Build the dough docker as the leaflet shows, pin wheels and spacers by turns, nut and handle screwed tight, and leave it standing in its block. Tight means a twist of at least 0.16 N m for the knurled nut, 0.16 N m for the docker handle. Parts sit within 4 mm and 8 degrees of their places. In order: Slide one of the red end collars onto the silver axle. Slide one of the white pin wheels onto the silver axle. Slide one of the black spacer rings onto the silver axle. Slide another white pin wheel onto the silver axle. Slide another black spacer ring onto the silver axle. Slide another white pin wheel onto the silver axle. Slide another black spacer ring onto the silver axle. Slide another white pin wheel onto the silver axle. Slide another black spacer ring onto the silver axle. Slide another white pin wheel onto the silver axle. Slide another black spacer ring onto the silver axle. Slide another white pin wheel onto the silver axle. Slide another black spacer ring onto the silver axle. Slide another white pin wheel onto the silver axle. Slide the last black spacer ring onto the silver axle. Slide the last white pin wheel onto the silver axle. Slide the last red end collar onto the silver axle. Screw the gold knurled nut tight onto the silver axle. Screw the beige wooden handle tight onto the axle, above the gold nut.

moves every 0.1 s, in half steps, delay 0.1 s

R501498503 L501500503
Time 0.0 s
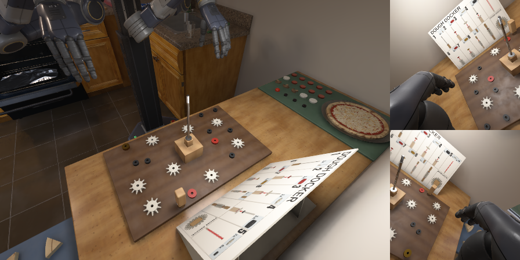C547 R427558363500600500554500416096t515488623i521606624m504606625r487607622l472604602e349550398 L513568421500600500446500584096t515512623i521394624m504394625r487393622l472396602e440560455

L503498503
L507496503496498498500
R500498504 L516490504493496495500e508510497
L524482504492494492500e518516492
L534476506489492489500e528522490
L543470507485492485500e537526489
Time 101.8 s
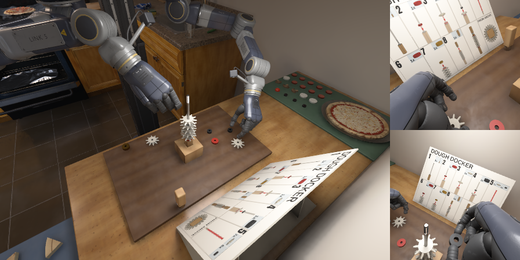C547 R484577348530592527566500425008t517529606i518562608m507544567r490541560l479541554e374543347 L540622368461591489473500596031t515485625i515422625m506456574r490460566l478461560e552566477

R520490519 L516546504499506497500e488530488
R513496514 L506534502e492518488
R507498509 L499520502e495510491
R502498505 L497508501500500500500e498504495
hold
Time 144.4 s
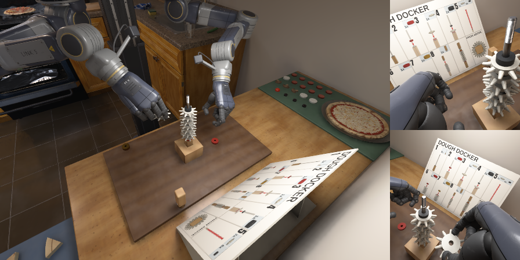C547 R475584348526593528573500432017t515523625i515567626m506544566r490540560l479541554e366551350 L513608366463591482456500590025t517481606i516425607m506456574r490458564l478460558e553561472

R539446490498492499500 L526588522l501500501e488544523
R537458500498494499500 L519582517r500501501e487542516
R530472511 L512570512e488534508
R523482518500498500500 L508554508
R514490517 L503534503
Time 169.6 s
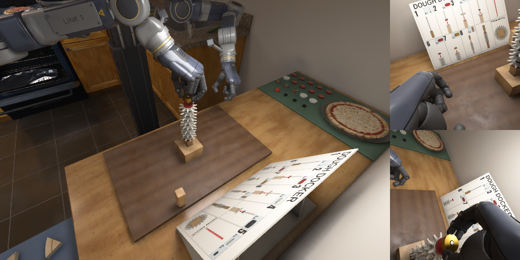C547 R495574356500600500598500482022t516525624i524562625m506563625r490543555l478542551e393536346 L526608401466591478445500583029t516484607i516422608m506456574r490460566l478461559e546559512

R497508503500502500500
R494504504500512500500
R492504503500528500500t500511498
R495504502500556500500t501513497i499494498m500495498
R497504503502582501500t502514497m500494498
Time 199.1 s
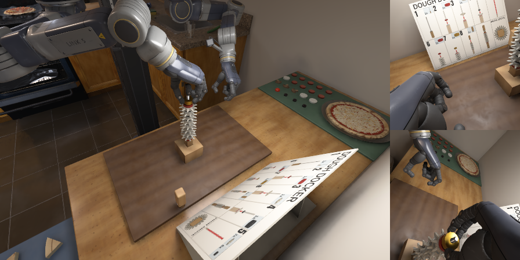C547 R495578356499600500598501521020t514529624i524565625m506564625r491541560l479540555e396543345 L526608401466591478445500583029t516484607i516422608m506456574r490460566l478461559e546558512

R498498504501586498500i498488496l500500498e492432509
R498498504501586498500e515442511
R498500504500588500500r500501499l500501498e542484505
R499500502500596500500e569500506
R499500502500606500500
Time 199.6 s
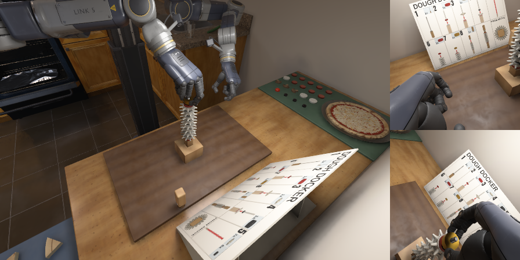C547 R495578357500600500581500441020t514529624i524565625m507564624r490541557l479541552e396530347 L526608401466591478445500583029t516484607i516422608m506456574r490460566l478461559e546558512

R499498502500610500500r500501499l500501499e601472528
R499498502499610502500e605470538
R499498502499610502500e603480544
R499500502499608502500e598496546
R497500503501608503500e588490553
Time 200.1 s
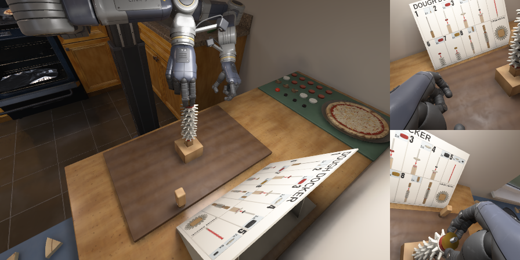C547 R495578356501600500501500400020t514529624i524565625m507563624r490542556l478542551e422524355 L526608401466591478445500583029t516484607i516422608m506456574r490460566l478461559e546558512

R497500503502606501500t505520493r500501500e577480559
R497500503500590500500e560472558
R497498503500566500500e543472551
R497498501502534501500
R497498501502510501500t504514497i498491498m499496499
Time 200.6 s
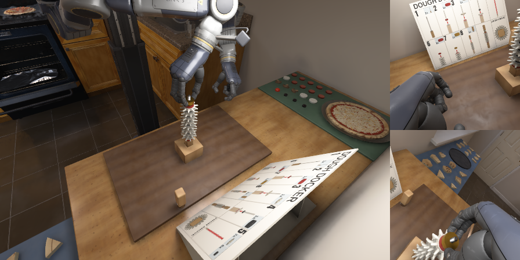C547 R496578357500600500422500438020t515529624i524565625m507563624r490543556l478542551e440518369 L526608401466591478445500583029t516484607i516422608m506456574r490460566l478461559e546558512

hold
Rt504514496e502494505
hold
hold
hold
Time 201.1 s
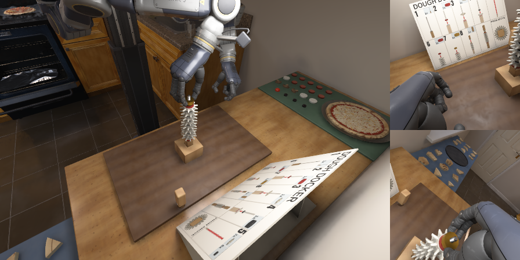C547 R496578357500600500421500439020t515529624i524566626m506564625r490543556l478542551e441517371 L526608401466591478445500583029t516484607i516422608m506456574r490460566l478461559e546558512

R496498500500496500500t502510498i499492498m500497499
R496498500500490500500t501503499i500497499m500499499
R497500501501474498500t500499500i500501500m500501500
R497500501501454498500t500498500i500502500m500503500e473498476
R496500500500432500500t499497500i500503500m500504500e456504462
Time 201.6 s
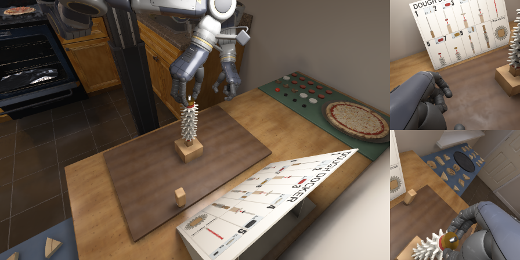C547 R496578357500600500431500428023t516527624i524567626m506564625r490543556l478542551e439516370 L526608401466591478445500583029t516484607i516422608m506456574r490460566l478461559e546558512

R496500500500412500500t499496500i500504500m500505500e441510451
R496498500501404498500t499496500i500504500m500505501r500500503l500498504
R496498500501402498500i500502500r500499504l500499503e420506453
R495498502500402500500r500498507l501498506e416526451
R497498501500404500500r500499504l501499503
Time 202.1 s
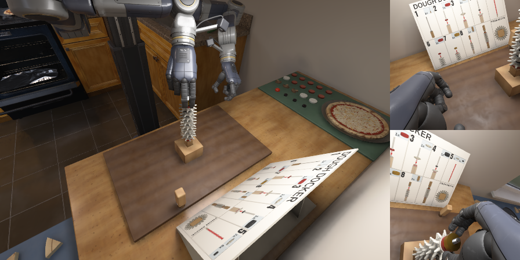C547 R495578357500600500511500401033t515523624i524572626m506571626r490542559l478540554e421517357 L526608401466591478445500583029t516484607i516422608m506456574r490460566l478461559e546558512

R498500499501404498500r499501503l500500502
R496500500501402498500r500500502l500500502e410532471
R494500499500406500500r500500502
R496500500500410500500
R498500499503412499500r500499501l500500502e461560485
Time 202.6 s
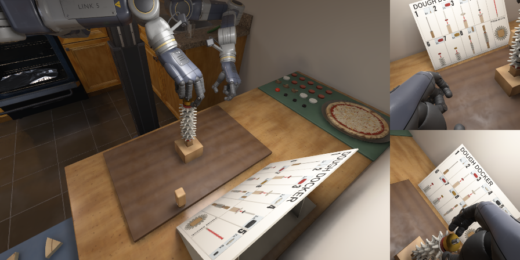C547 R495578357499600499585500448034t515523624i524572626m506571626r490541564l478539558e398526348 L526608401466591478445500583029t516484607i516422608m506456574r490460566l478461559e546558512

R499500497503414499500r500499501
R498500499501414498500
R497500501500412500500r500500501
R497500501500410500500e542546498
R497500501500406500500
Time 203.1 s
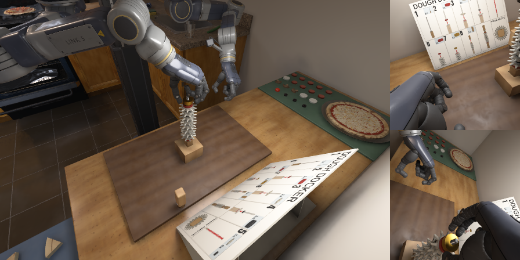C547 R495578356500600500598500520034t515523624i524572626m506571626r490540565l478539560e395543345 L526608401466591478445500583029t516484607i516422608m506456574r490460566l478461559e546558512

R497500501500408500500e572514509
R499500502500424500500m501500500
R499498502498448499500
R497498501498476499500
hold
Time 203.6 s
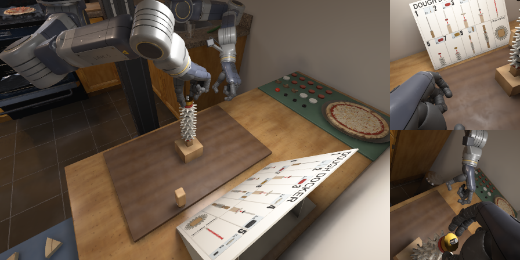C547 R495578356500600500559500581034t515523624i524572626m506571626r490541566l478540560e411547347 L526608401466591478445500583029t516484607i516422608m506456574r490460566l478461559e546558512

R496498500500500500500
hold
Rt500507500i500491500m500493500
R497500501500502500500t500512500i500487500m500488500
R497500501500504500500i500493499
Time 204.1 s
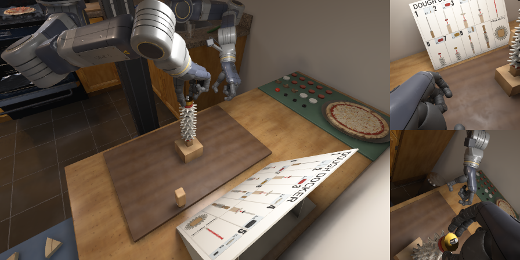C547 R495578356500600500556500583027t515525624i524567626m507568626r490541566l478540560e412547347 L526608401466591478445500583029t516484607i516422608m506456574r490460566l478461559e546558512

R497500501500506500500t500502499i499496499m500498499
R498500499500516500500t501511496i498494497m499497497r500500499l501500499
R496500498500532500500t502518494i498491497m499494496r500500497l501500497e468498493
R496500500498552499500t503517495
R495498502498576499500i499491498r500500497
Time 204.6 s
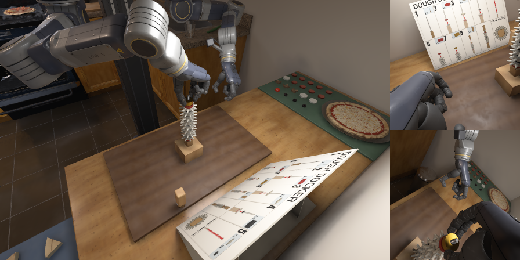C547 R495578356499600500571500570022t514527624i524564625m506564625r490541564l479540558e408547347 L526608401466591478445500583029t516484607i516422608m506456574r490460566l478461559e546558512

R497498503500590500500m500493498r500500497l501500498e433476493
R497498503501592498500t504518495i498490497m500492497l501500498
R498498504501590498500t504520494i498488496r500500497l500500498
R498498504500588500500t504522493i498487496m500491496r500500497l500500498e486434507
R498500504500586500500i498488496l500500498
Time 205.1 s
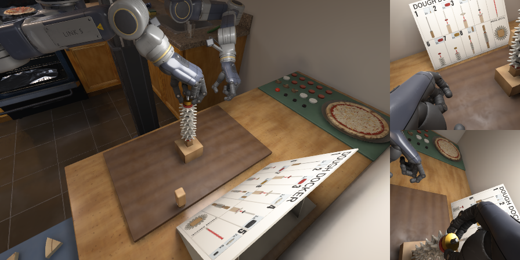C547 R495578356500600500600500502021t514528624i524564626m506564625r490540561l479540555e393539345 L526608401466591478445500583029t516484607i516422608m506456574r490460566l478461559e546558512

R498500504500588500500r500501497l500501498e531456509
R498498504502592501500l500501498
R499498502500596500500
R499500502500598500500
R499498502500600500500t505522493r499501499l500501499e594478529
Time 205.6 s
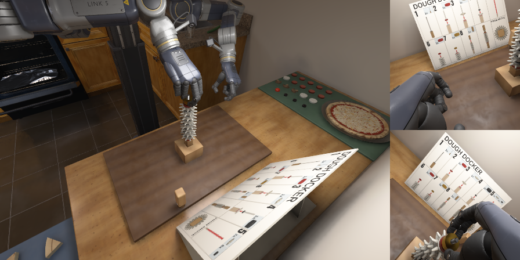C547 R495578357500600500560500420021t514528624i525564625m507563625r491541557l479541552e403525349 L526608401466591478445500583029t516484607i516422608m506456574r490460566l478461559e546558512

R499498502499600502500
R499500502499600502500e594488540
R499500502502600501500
R497498503502598501500e582506543
R496500505501598503500e573494553
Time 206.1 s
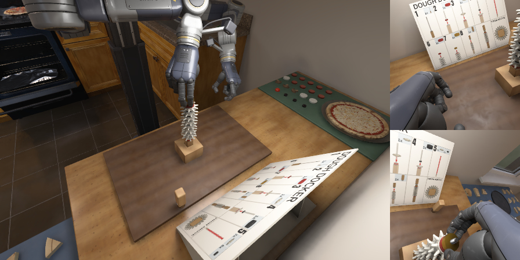C547 R496578356501600500479500402021t514528624i525564626m507563625r490542556l478542551e427522358 L526608401466591478445500583029t516484607i516422608m506456574r490460566l478461559e546558512

R497500503501586503500e561486552
R497498503502566501500e545476547
R497498503500540500500e527482533
hold
hold
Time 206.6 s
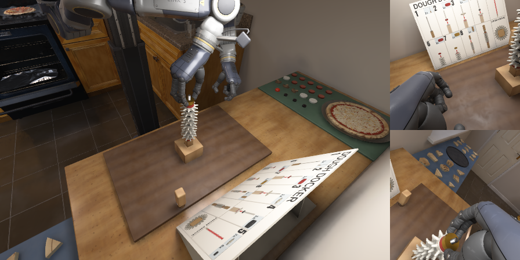C547 R496578357500600499421500439021t514528624i525564626m507563625r490542556l478542551e440518370 L526608401466591478445500583029t516484607i516422608m506456574r490460566l478461559e546558512

R497498501501496498500t505520494m499492497r500501500
R497498501501490498500t502509498i499495499m500497499
R497498501500474500500t500499500i500501500m500501500r500499500
R496500500500454500500t499498500i500502500m501502500r500499500
R496500500502430501500t499497500i500503500m500503500e457500464
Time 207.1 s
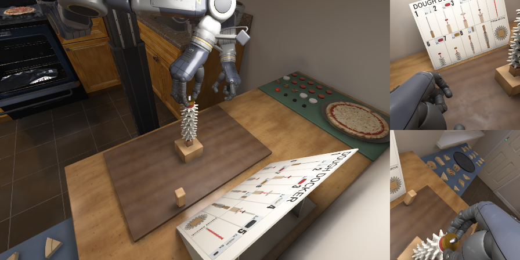C547 R496578357500600500427500431022t515527624i525565626m506564625r490542556l478542551e439517369 L526608401466591478445500583029t516484607i516422608m506456574r490460566l478461559e546558512

R495500502502410501500t499496500i500503500m500504500e439514448
R496500500501402498500t500495500i500506500m500506500r500500503l500499501e427512447
R496498500501402498500t500497500i499504500m500504500r500499504l501498505
R497498503500402500500t500499500r500501505l500499504e416522453
R497498501500400500500r500499506l500499503
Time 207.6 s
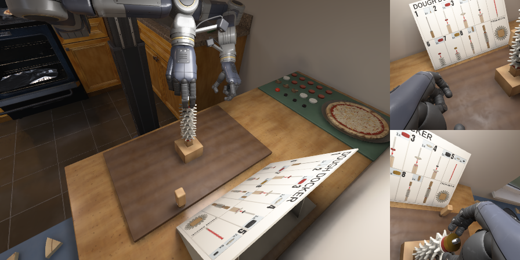C547 R495578357500600501511501401035t515521624i524572626m506571625r490541559l478540554e421517357 L526608401466591478445500583029t516484607i516422608m506456574r490460566l478461559e546558512

R496500500501400498500l500500502
R496500500501402498500e410534471
R496500498500406500500r500500502l501500502
R496500498500410500500
R496500498503422499500l500500502e460552487
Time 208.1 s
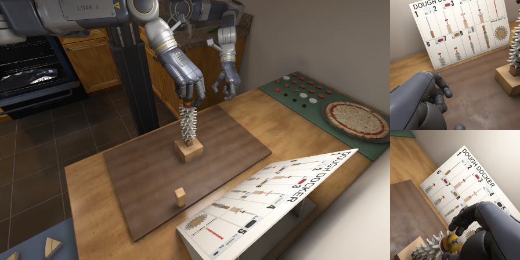C547 R495578357499600499587501450035t515522624i524572626m506571625r490540565l479540557e398527348 L526608401466591478445500583029t516484607i516422608m506456574r490460566l478461559e546558512

R498500499501438498500r500500501
R498498499501464498500
R497500501500486500500l501500501
hold
hold
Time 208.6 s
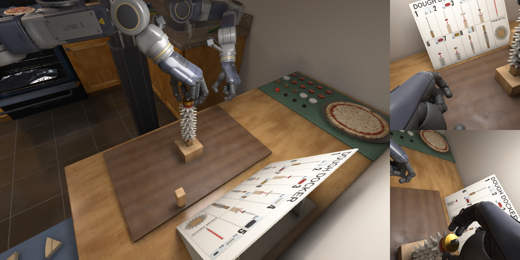C547 R495578356500600500599500488035t515522624i524572626m506571625r490540566l479540559e392537346 L526608401466591478445500583029t516484607i516422608m506456574r490460566l478461559e546558512

Rl500499501
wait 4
R496500500t500507500i500491499m500494500
Rt500512500i500487499m500488500
Rt500512500i500488500
Rt501499500i499500500m500498500
Rt501511497i498496498m500497498r500500499l500500499
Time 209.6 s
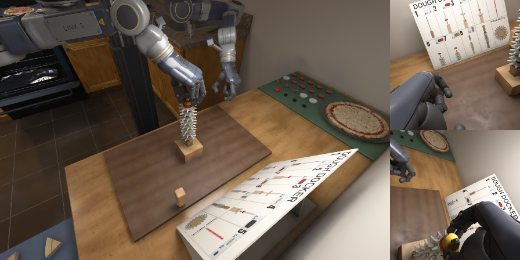C547 R495578356500600500599500487022t514526625i525564626m507564626r490540566l479539560e392537346 L526608401466591478445500583029t516484607i516422608m506456574r490460566l478461559e546558512

Rt503523492i498490496m499492495r500500497l501500497
Rt504533487i498484494m499486493
Rt504531488r500500497l501501497
R497498501i497483494m500486494r500500497l501500497
Rr500500497
